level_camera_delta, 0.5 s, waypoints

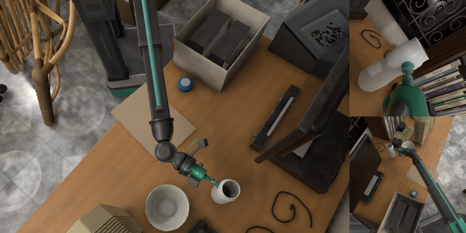R 135 801 92, 85 0 -53, -20 -92 -32, 0. Camera 975, 0 93 37, 100 0 0

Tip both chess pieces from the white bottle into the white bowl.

R493498499507503495500
